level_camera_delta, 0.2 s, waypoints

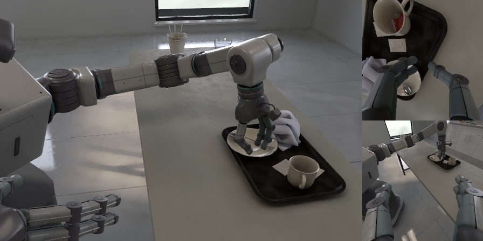R -151 301 300, 34 42 84, 93 -4 -36, 126, tips 0 -75 146, 12 74 147, -12 74 147. L 198 494 682, 19 98 -4, -83 14 -54, 22, tips 0 20 145, 12 -19 147, -12 -19 147. Camera 592, 1 53 85, 100 -2 0

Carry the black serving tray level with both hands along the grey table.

R500500500500500500500 L496499468499517494499t500500500i500500500m500500499
